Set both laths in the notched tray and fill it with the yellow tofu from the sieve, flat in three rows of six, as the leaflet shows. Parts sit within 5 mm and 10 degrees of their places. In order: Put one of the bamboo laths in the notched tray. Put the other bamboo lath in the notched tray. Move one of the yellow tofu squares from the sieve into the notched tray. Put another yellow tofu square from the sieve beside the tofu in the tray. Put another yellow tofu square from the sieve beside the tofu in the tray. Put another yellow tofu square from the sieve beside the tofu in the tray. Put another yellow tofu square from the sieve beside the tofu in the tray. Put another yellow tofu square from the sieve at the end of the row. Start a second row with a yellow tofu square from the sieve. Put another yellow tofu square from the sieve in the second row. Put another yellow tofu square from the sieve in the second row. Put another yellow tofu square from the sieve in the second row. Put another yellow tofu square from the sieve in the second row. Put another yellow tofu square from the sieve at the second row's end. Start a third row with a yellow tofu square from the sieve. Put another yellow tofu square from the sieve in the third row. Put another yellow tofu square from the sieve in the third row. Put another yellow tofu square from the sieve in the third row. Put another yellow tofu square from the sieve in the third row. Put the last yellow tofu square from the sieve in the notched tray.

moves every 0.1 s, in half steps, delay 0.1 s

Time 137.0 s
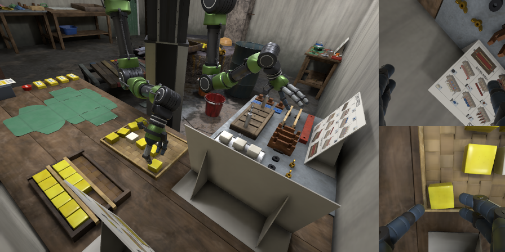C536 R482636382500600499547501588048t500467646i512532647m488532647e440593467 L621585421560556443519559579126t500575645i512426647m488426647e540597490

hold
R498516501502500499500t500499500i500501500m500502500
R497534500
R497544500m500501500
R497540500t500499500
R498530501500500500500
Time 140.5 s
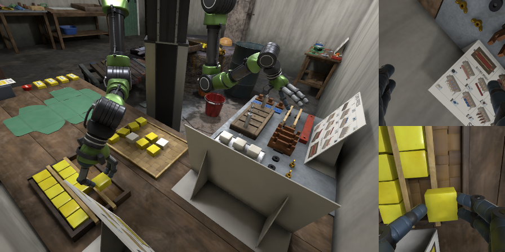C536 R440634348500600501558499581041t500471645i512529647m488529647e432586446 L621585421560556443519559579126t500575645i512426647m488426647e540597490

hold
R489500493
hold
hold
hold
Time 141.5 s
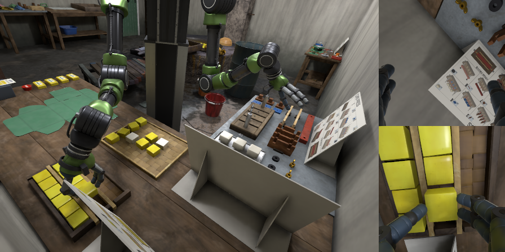C536 R433638342500600500560499580041t500471645i512529647m488529647e430584442 L621585421560556443519559579126t500575645i512426647m488426647e540597490

R498534504
R497526503
R497520503
hold
R498504501498500501500
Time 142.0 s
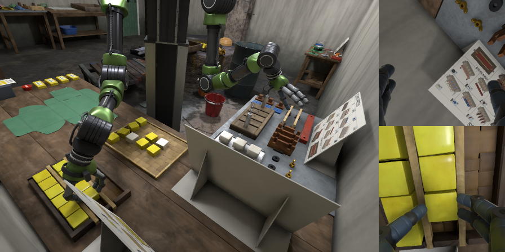C536 R433645342501600500560499580041t500471645i512529647m488529647e430584442 L621585421560556443519559579126t500575645i512426647m488426647e540597490

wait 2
R500498503
hold
Rt500503499i500497499m500497499
Rt500501500i500499500m500499500
Rt500499500i500502500m500502500
Rt500497500i500503500m500503500
hold
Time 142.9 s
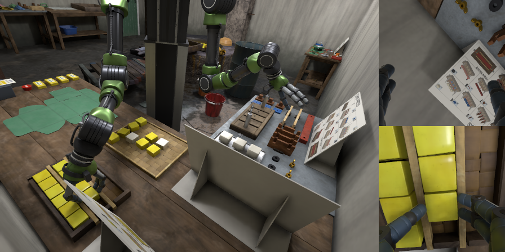C536 R433645342500600500560500580044t500469645i512530647m488530647e430584442 L621585421560556443519559579126t500575645i512426647m488426647e540597490

hold
R500484503i500501500
R502460506
R519444528
R546446566
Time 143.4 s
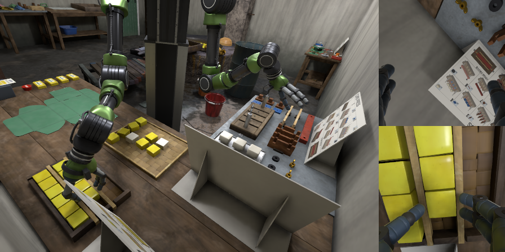C536 R433642343500600500560500580047t500467645i512532647m488532647e430584443 L621585421560556443519559579126t500575645i512426647m488426647e540597490

R572464602
R587480623
R594492631502500499500
R595498632
R595500632
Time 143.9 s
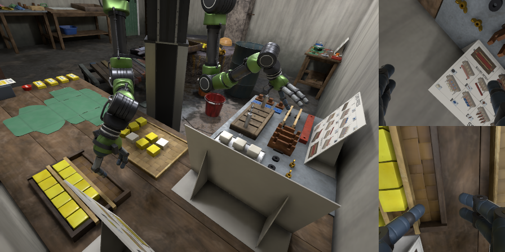C536 R449635365500600499560501580048t500467645i512532647m488532647e433592458 L621585421560556443519559579126t500575645i512426647m488426647e540597490

R595500632
R594500631
R592500629
R582500617
R568502597
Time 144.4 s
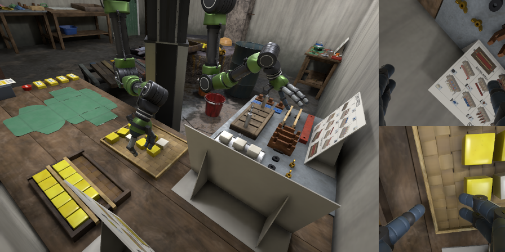C536 R470635392500600499560501580048t500467645i512532647m488532647e433596476 L621585421560556443519559579126t500575645i512426647m488426647e540597490

R547502567
R526502536502502499500
hold
R501500504
hold
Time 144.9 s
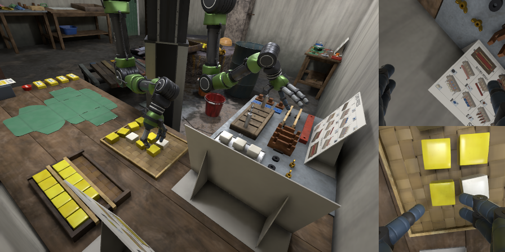C536 R478636403500600500561500579048t500467645i512532647m488532647e432597481 L621585421560556443519559579126t500575645i512426647m488426647e540597490

hold
R498516501
R498534501501500502500
R498544501
R498538501
R497528500
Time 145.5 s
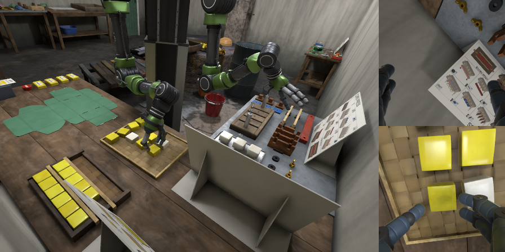C536 R478641403500600501561500579048t500467645i512532647m488532647e432597481 L621585421560556443519559579126t500575645i512426647m488426647e540597490

R496520498
R495514497
R495510497
hold
hold
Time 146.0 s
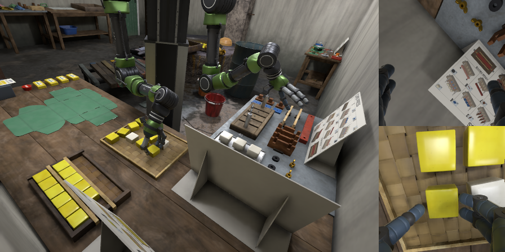C536 R477645402500600501561500579048t500467645i512532647m488532647e432597481 L621585421560556443519559579126t500575645i512426647m488426647e540597490

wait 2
Rt500504500i500495500m500495500
Rt500505500
Ri500495500m500495500
Rt500501500i500499500m500499500
Rt500504499i500496499m500497499
Rt500507498i500494498m500495498
R498496501
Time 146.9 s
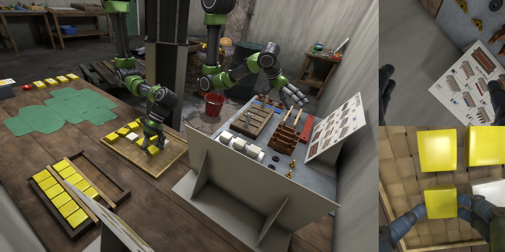C536 R477645402500600501561500579042t500470646i512529647m488529647e431597481 L621585421560556443519559579126t500575645i512426647m488426647e540597490

R498476501m500494499
R496452495
R485434473
R470432444
R454450410500498500500
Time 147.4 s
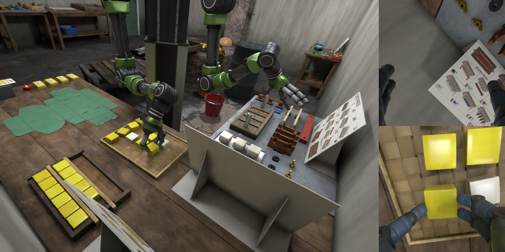C536 R476639401500600500561500579041t500470645i512528646m488528647e432597480 L621585421560556443519559579126t500575645i512426647m488426647e540597490

R443472388
R436490376
R435496372
R433498370
R433498370
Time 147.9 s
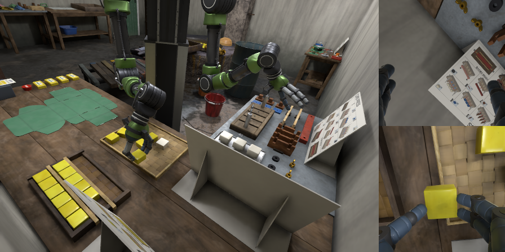C536 R465633378500600501560499580041t500470645i512528646m488528647e436594466 L621585421560556443519559579126t500575645i512426647m488426647e540597490

R433500370497498500500
R435500372
R436502376
R439502383
R449504401
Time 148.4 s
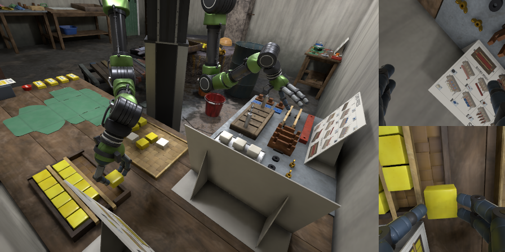C536 R453633352500600501559499580041t500470645i512528646m488528647e437585446 L621585421560556443519559579126t500575645i512426647m488426647e540597490

R460504423
R478504456
R489500481
hold
R498498501
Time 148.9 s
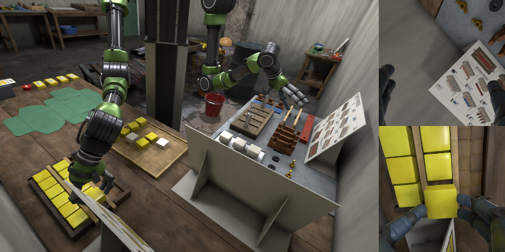C536 R444634334500600501559499580041t500470645i512528646m488528647e436577433 L621585421560556443519559579126t500575645i512426647m488426647e540597490

hold
hold
hold
R498510504
R498522504
R498534504
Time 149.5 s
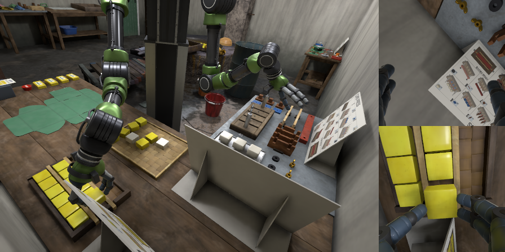C536 R444635334500600500559500580041t500470645i512528646m488528647e436577433 L621585421560556443519559579126t500575645i512426647m488426647e540597490

R497538503
R498536501
R498534501
R500526503
R500518503
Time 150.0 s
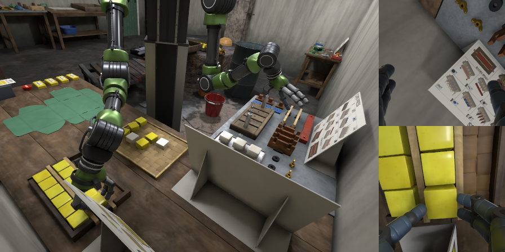C536 R443643335500600500559500580041t500470645i512528646m488528647e436577433 L621585421560556443519559579126t500575645i512426647m488426647e540597490

R500510503
hold
R498500501
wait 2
Rt500503500i500497500m500497500
Rt500499500i500499500m500499500
Rt500498500i500501500m500501500
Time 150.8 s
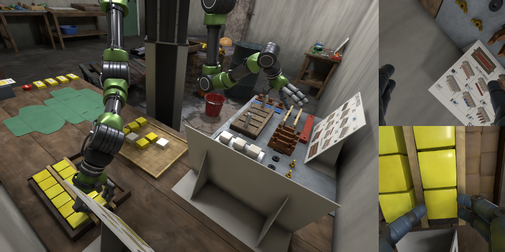C536 R444645335500600500559500580042t500470645i512529647m488529647e436577432 L621585421560556443519559579126t500575645i512426647m488426647e540597490

Rt500498500i500502500m500502500
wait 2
R500486503
R500462506
R506446529i500501500m500501500
R519446571
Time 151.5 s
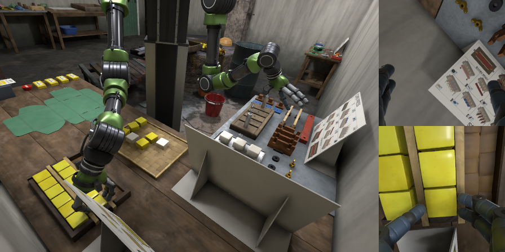C536 R444643335500600500559500580045t500468645i512531647m488530647e436577433 L621585421560556443519559579126t500575645i512426647m488426647e540597490

R531462610502500499500
R539478635
R540490645502502499500
R541498649
R541500649
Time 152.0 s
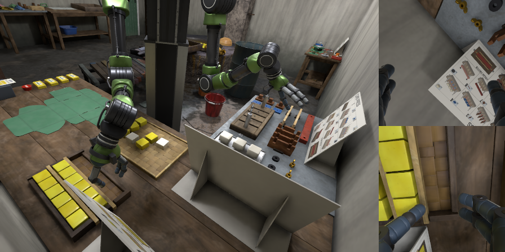C536 R449636352501600500559500580046t500468645i512531647m488531647e435589452 L621585421560556443519559579126t500575645i512426647m488426647e540597490

R542500651t500499500
R544500649503502500500
R542500651
R541500649
R541500649
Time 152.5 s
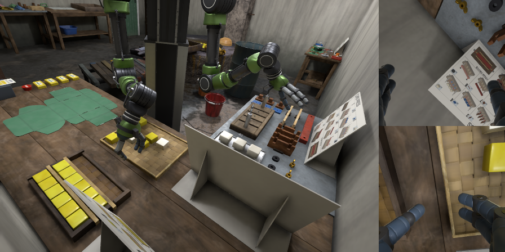C536 R459635387501600500561500580047t500467645i512531647m488531647e431596476 L621585421560556443519559579126t500575645i512426647m488426647e540597490

R541500646502502499500
R540500645
R536500628
R527500606
R518502574503502500500
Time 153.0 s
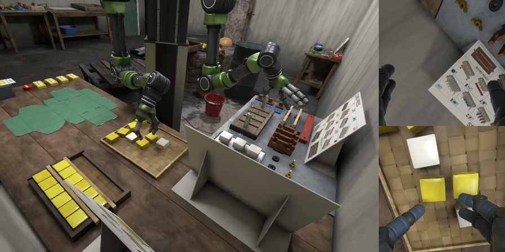C536 R468635417501600499561500579047t500467645i512531647m488531647e421598493 L621585421560556443519559579126t500575645i512426647m488426647e540597490

R511502541
hold
hold
hold
hold
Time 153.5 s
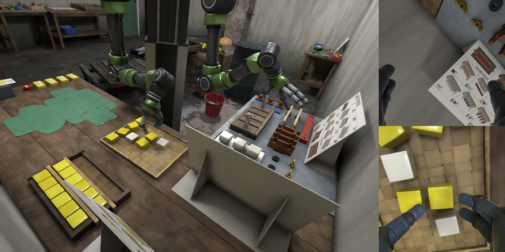C536 R471636426501600500562499578047t500467645i512531647m488531647e418598495 L621585421560556443519559579126t500575645i512426647m488426647e540597490

R501518504
R503536503498500501500
R503544503
R501538502
R501528502
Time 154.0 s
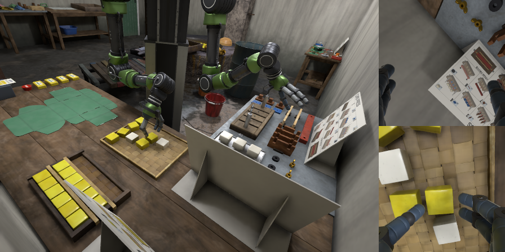C536 R472641426500600500562500578047t500467645i512531647m488531647e418598495 L621585421560556443519559579126t500575645i512426647m488426647e540597490

R501520504
R502514506
R502510506
hold
R500502503
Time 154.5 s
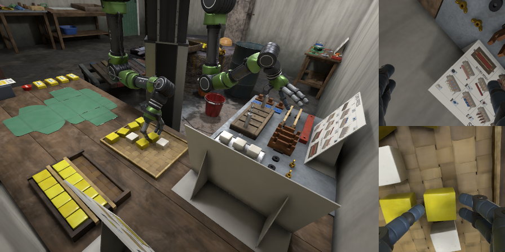C536 R472645427500600500562500578047t500467645i512531647m488531647e417598495 L621585421560556443519559579126t500575645i512426647m488426647e540597490

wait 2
Rt500505500i500495500m500495500
hold
Ri500495500m500495500
Rt500501500i500499500m500498500
Rt500505499i500497499m500496499
Rt500507498i500495498m500495498
R498486501i500495499
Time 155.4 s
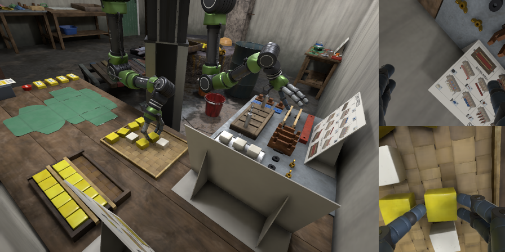C536 R472645427500600500562500578042t500469645i512528647m488528647e417598495 L621585421560556443519559579126t500575645i512426647m488426647e540597490

R498460501t500507499i500495499m500494499
R482440492
R454430471i500494499
R419444448
R393464431500498500500
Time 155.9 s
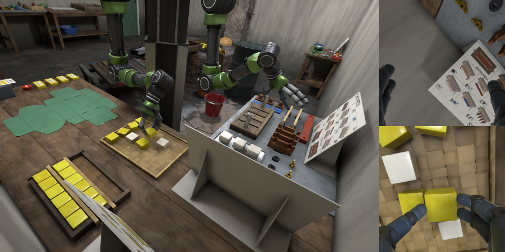C536 R468636424500600500562500578041t500470645i512528646m488528647e417598496 L621585421560556443519559579126t500575645i512426647m488426647e540597490

R377484424
R370496419
R369500418
R370500416498498501500
R370500416
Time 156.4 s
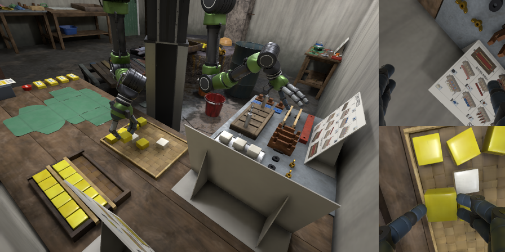C536 R442633407501600501561499579041t500470645i512528646m488528647e419597498 L621585421560556443519559579126t500575645i512426647m488426647e540597490

R369500415
R370502416498498501500
R373502419
R386504429
R407506440
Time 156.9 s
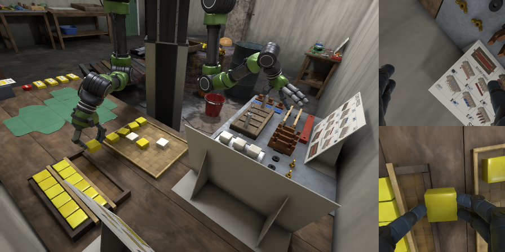C536 R418633391501600501560498580041t500470645i512528646m488528647e423598488 L621585421560556443519559579126t500575645i512426647m488426647e540597490

R435506458
hold
R486500493
R497500500498498501500
hold
